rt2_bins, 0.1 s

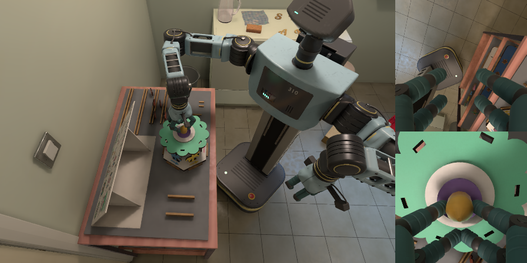R 415 -226 188, 0 0 -100, 93 -38 0, 22, tips 19 -20 130, 19 18 130, -19 5 126, -19 -5 125. L 359 249 307, 0 0 -100, 91 -41 0, 33, tips 19 25 131, 19 -25 131, -19 -25 131, -19 25 131. Base. Camera 717 187 936, -37 -39 -84, -72 69 0

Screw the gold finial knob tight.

0 127 130 128 128 128 89 239 128 127 129 128 130 129 128 129 129 128 126 129 128 128 128 128 128 128 179 128 128 128 128 128 128 128 128 128 128 128 128 128 128 128
